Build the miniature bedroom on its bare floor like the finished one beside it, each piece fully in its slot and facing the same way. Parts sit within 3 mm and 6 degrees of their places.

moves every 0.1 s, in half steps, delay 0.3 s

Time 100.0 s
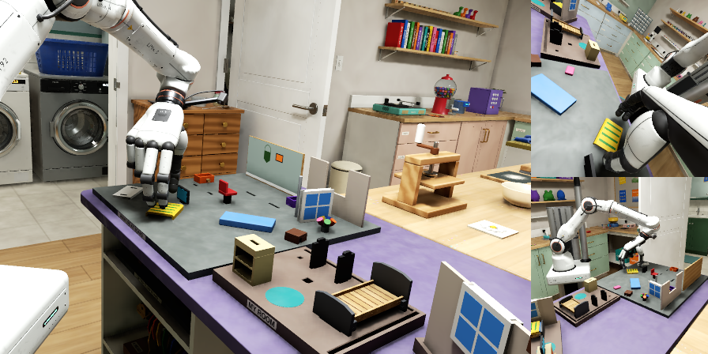C515 R459579494501600499488500401086t521513677i534620678m509620678r486557593l470556584e424484435

R500532496
R500526498
R500518498
hold
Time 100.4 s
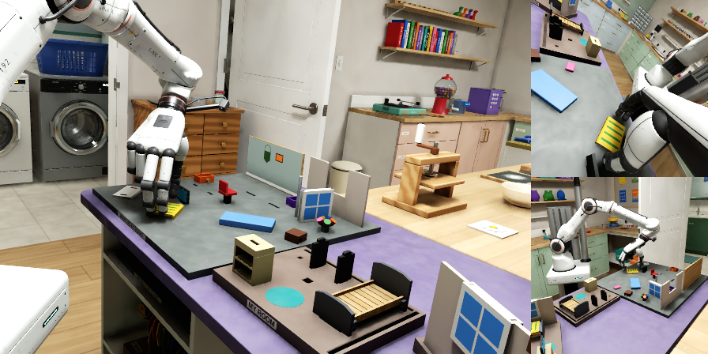C515 R459584493499600500487500401086t521513677i534620678m509620678r486557593l470556584e425485436

hold
Rt500504500i500497500m500497500
Rt500506500i500495500m500495500
Ri500495500
Ri500495500m500495500
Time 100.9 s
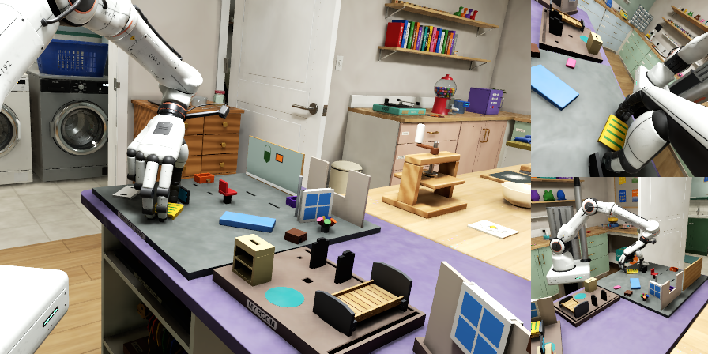C515 R459586493499600500487500401086t521513677i534619678m509620678r486557593l470556584e425486436

Rt500504500i500495500m500495500
Rt500504500i500495500m500495500
Rt500504500i500495500m500495500
Rt501505500i500495500m500495500
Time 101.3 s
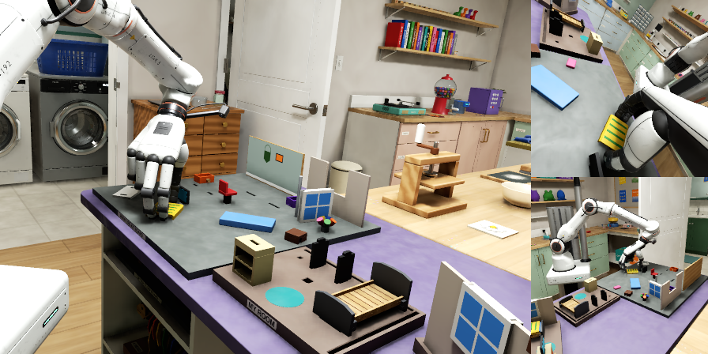C515 R459586493499600500487500401076t521517677i534613678m509614678r486557593l470556584e425486436

Ri500495500m500495500
Rt501500500i500495500m500500499
Rt500503500i500499500m500499500
Rt501508499i499498499m500497499r500500497l500500498
R500498498t501510499i499497499m500495499r500500496l501500496
R500486498m500496499r500500496
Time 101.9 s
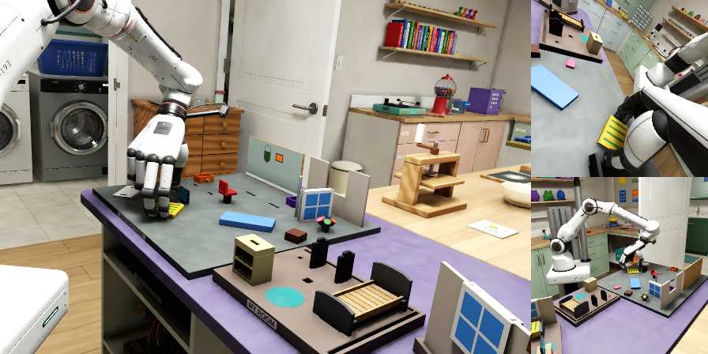C515 R459586493499600500487500401070t521518677i534609678m509609678r486557593l470556584e425486436

R500470498t500510499i500495500m500495499r500500496l501501496
R500464498r500500496l501501496
R498470498
R498480500r499501496l500501497
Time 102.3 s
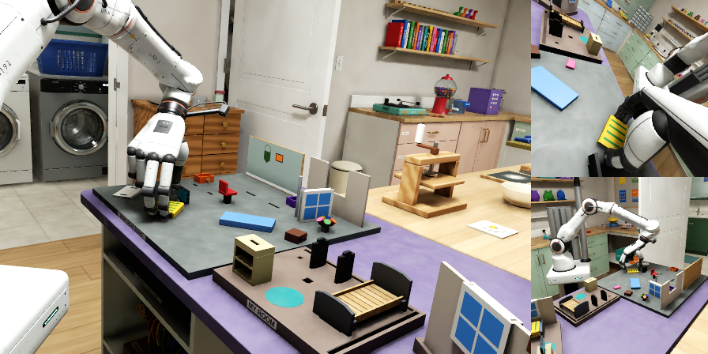C515 R459583493499600500488500401068t521520676i534609678m509609678r486557588l470556580e425485435

R500488500r499501496l500500497
R500494498
Rr500501497l500501497
hold
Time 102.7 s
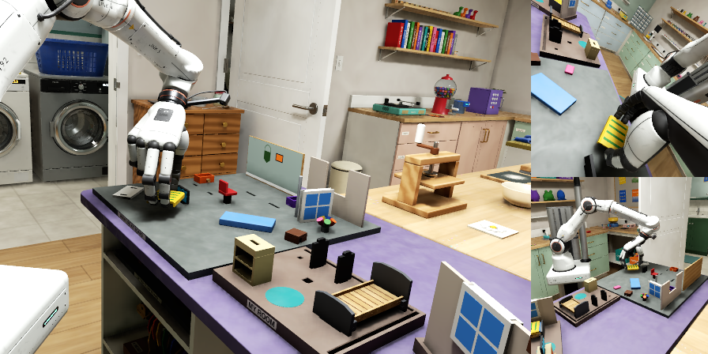C515 R459579493499600500487500401068t521520676i534609678m509609678r486558583l470558576e424484434

hold
Rr499502499l500501499
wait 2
R500500498r500502499
hold
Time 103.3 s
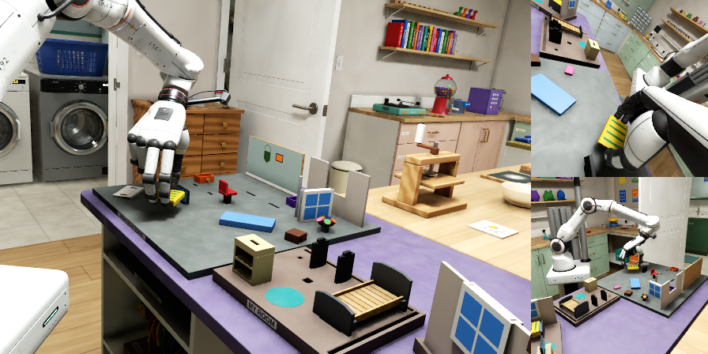C515 R459579493499600500487500401068t521520676i534609678m509609678r485560580l469559573e424484434

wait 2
R503478492500498500500
R512460481500494500500
R531458453500486500500
R550470425500478500500
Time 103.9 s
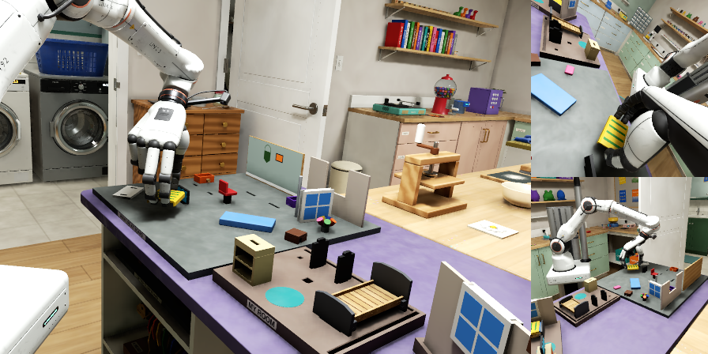C515 R460577493499600500488500401068t521520676i534609678m509609678r486561579l469559572e424483434

R560476410500472500500
R562480408498472498500
R564480408498472498500
R564480408498472500500
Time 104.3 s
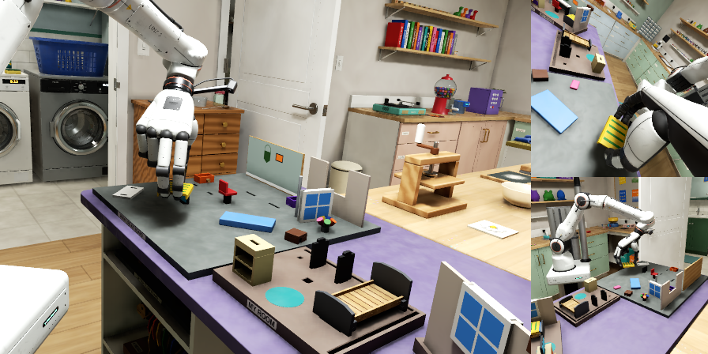C515 R469570479498600501503501400068t521520676i534609678m509609678r486561579l469559572e423474422

R564482406496470498500
R564482408496470498500
R562482408498472498500
R564482406498472498500
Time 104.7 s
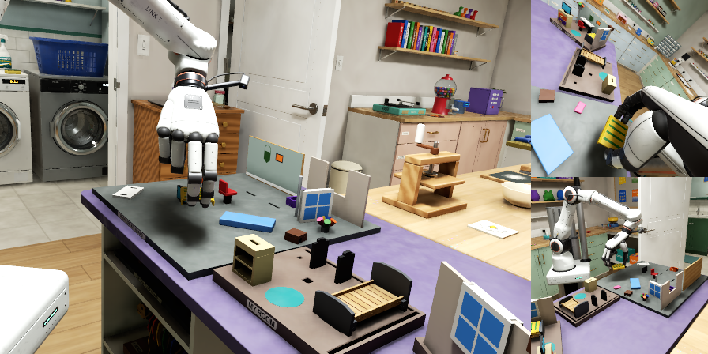C515 R483566459498600501525501403068t521520676i534609678m509609678r486561579l469559572e421466407

R564480406498472498500
R564482408498472498500
R560486412498474496500
R555494419498476496500
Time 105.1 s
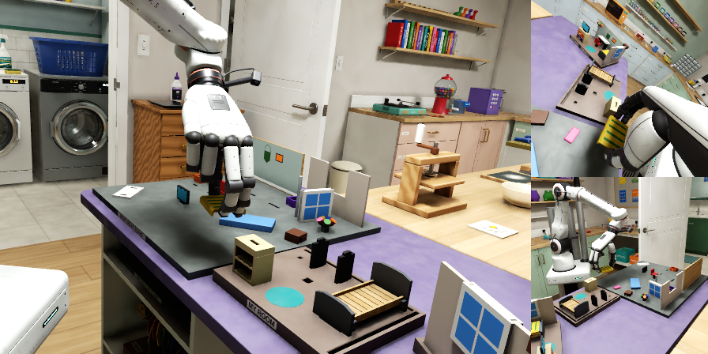C515 R497563439498600500545501411068t521520676i534609678m509609678r486561579l469559572e416462392

R534510447498484496500
R517522472496492498500
R505522490
R500512498
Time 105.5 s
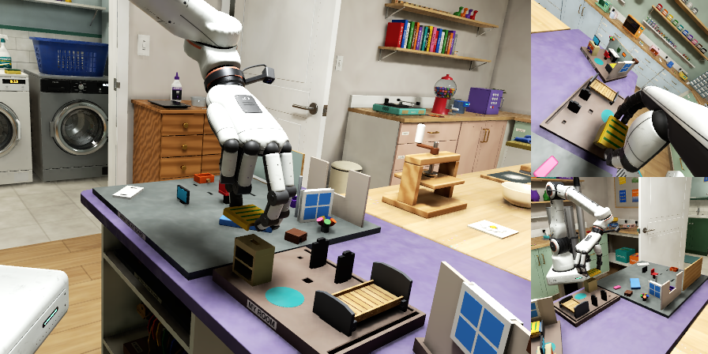C515 R508563423499600500561501420068t521520676i534609678m509609678r486561579l469559572e412460384

R498504498500500498500
hold
R500500498
hold
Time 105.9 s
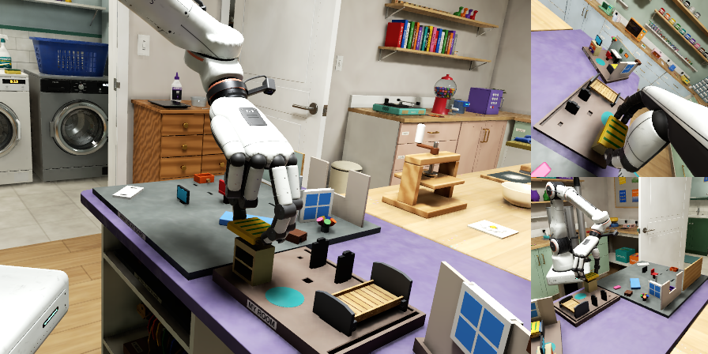C515 R509565422499600499561499421068t521520676i534609678m509609678r486561579l469559572e412460385

hold
R500508500
R500516500
R498514498500502500500
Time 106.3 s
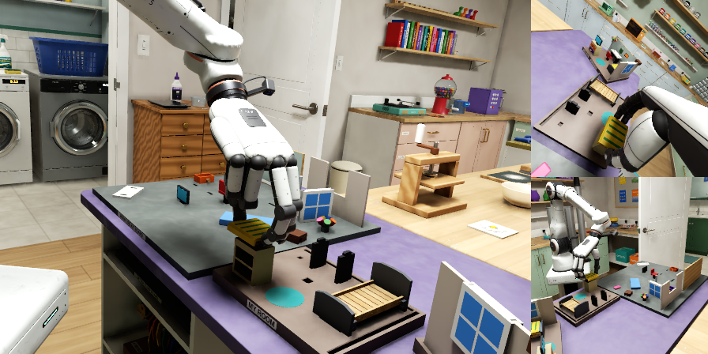C515 R509566422500600499561499421068t521520676i534609678m509609678r486561579l469559572e412460385

R498504498
R500502498
R500502498
R498504498
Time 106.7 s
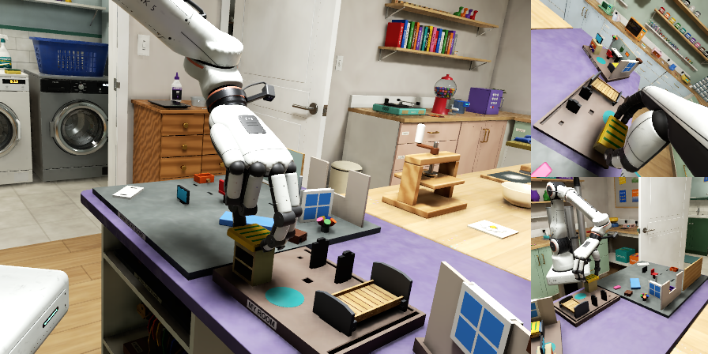C515 R509568422500600499560499420068t521520676i534609678m509609678r486561579l469559572e414460386

R498506498
R498510498
R500508498
R500504498
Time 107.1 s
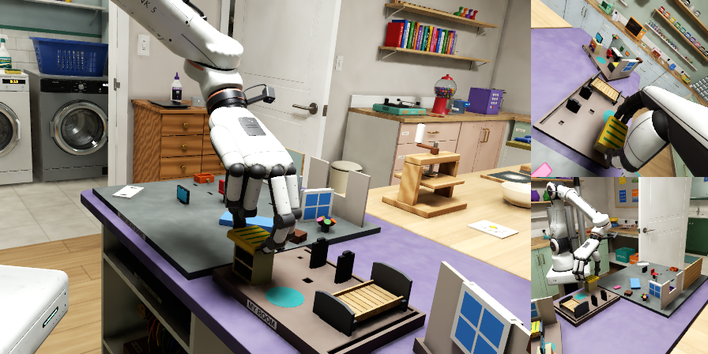C515 R509569422500600499560499420068t521520676i534609678m509609678r486561579l469559572e414461386

hold
hold
Rt500505500i500498500m500498500
Rt500501500i500500501m500499500
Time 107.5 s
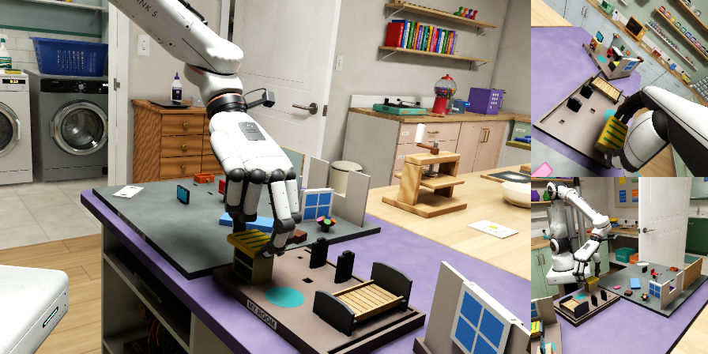C515 R509571422500600499560499420069t521519677i534610679m509609678r486561579l469559572e415461387

Rt500499500i500501500m500501500
R498500498t500498500i500502500m500502500
Rt500498500i500502499m500503500
Rt500497500i500503500m500503500
Rt500494500i500508500m500508500r500498505l501498504
Rt500497500l500498504
Rr500497510l501497508
Rr500499506l500499505
R498488498r500500505l501500504
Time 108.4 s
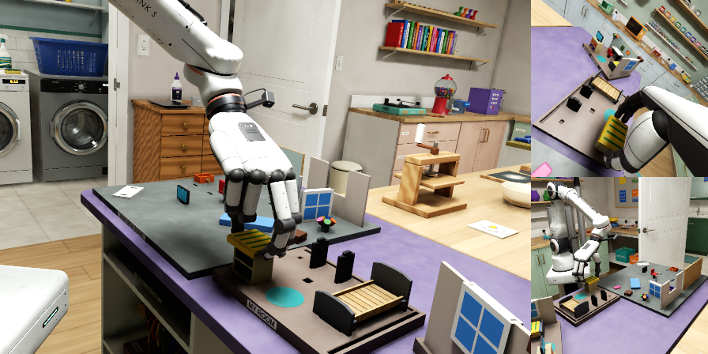C515 R509571422500600499560499420081t521514677i534616678m509616678r486560582l469558574e415461387

R500470498r500500503l501500502
R499456512500504500500t501506500i500495500m500495500r500499505l501499504
R498452536500514500500
R496468562500524500500m500495500
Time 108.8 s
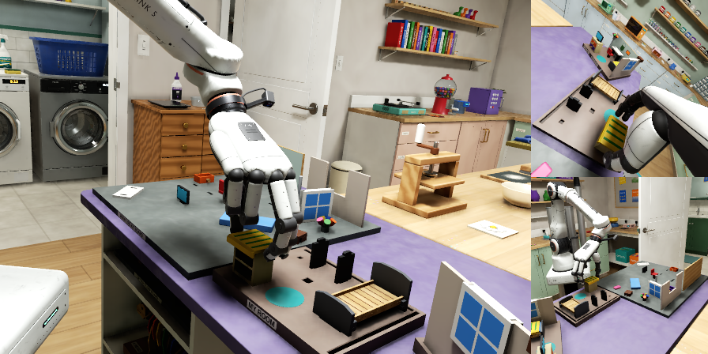C515 R509569422500600499560499420084t521514676i534619678m509619678r486558590l469557581e414460386

R495492584500532500500t500504500i500495500m500495500
R494510592500534500500t499500500i499499500m500499500
R494514594500534502500t500504500i499497500m500498500r500500498l500500499
R492512594500536502500t500501500i500498500m500499500r500500499l501500500
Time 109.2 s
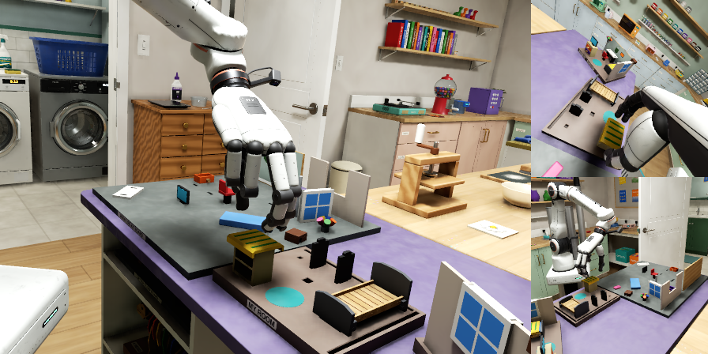C515 R508561432500600499549499413073t522519676i534614678m509614678r486557594l470555584e420463394

R494514596502536500500t500502500
R494514598502536500500t500505499i500496499m500496499r500500498l501501498
R492514596502536500500t500501500i500500499m500499500r500500501l500500501
R492516594502534500500i500501500l500500501
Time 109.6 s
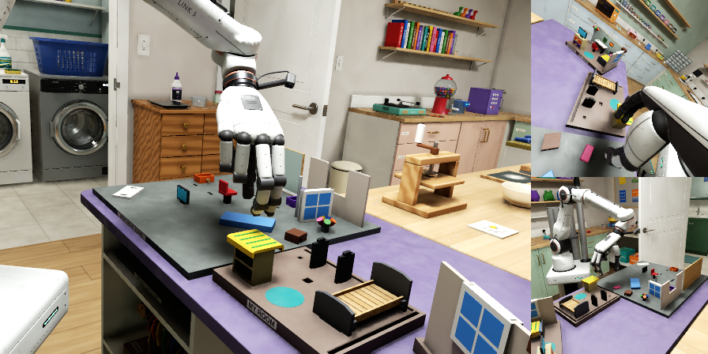C515 R507563453500600498524498403068t521522676i534610678m509611678r486557593l470555584e432472412

R495520590502534500500
R494530580504530500500
R496548560504522500500
R496552536502514500500
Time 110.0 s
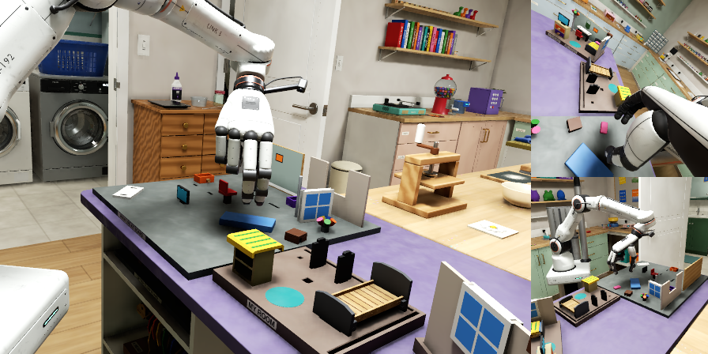C515 R506567474500600498497498400065t521523676i534610678m509610678r486557594l470555585e442488429

R498542516502506500500
R500524504
R498512500
R498506500
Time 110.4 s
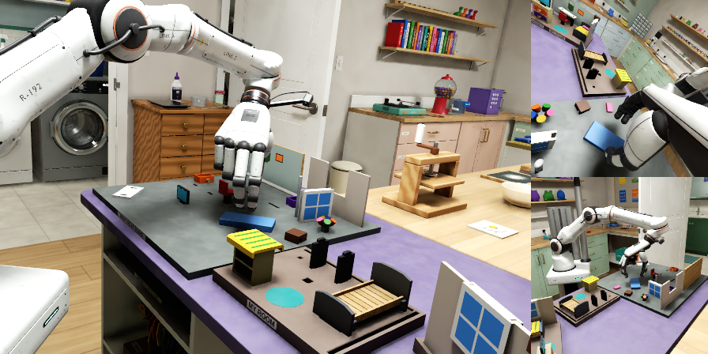C515 R505576485500600498482498402066t521523676i534610678m509610678r486557594l470555585e446499437

hold
hold
hold
hold
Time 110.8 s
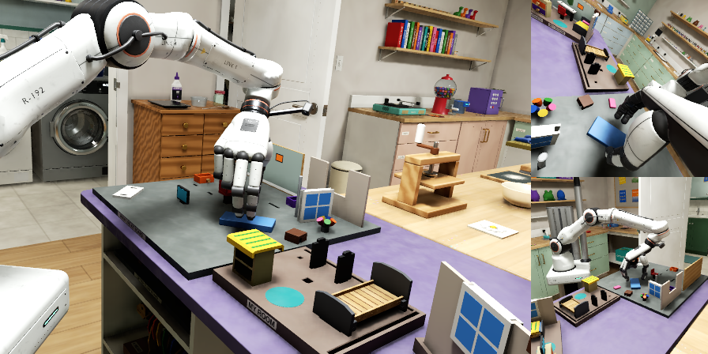C515 R505579486500600499482499402066t521523676i534610678m509610678r486557594l470555585e446500437

R498510496
R498524496502500500500
R498530498
R498526498
R498514498
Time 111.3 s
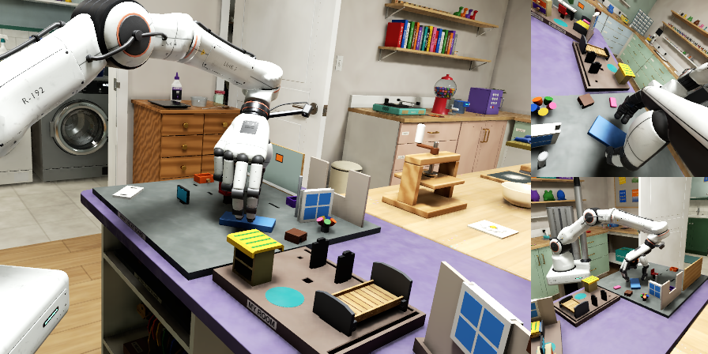C515 R505582485499600499482499402066t521523676i534610678m509610678r486557594l470555585e447500437

R498504498
hold
Rt500503500i500497500m500497500
Rt500505500i500495500m500495500
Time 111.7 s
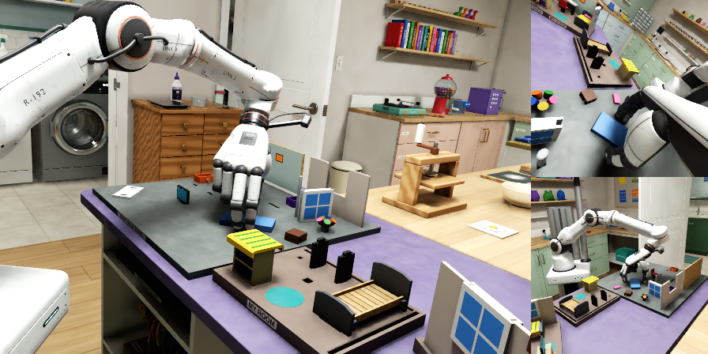C515 R505586485499600500482500402066t521523676i534610678m509610678r486557594l470556585e447501438

Ri500495500m500495500
Rt500504500i500495500m500495500
Rt500504500i500495500m500495500
Ri500495500m500495500
Rt500504500i500495500m500495500
Rt500499500i500495500m499500500
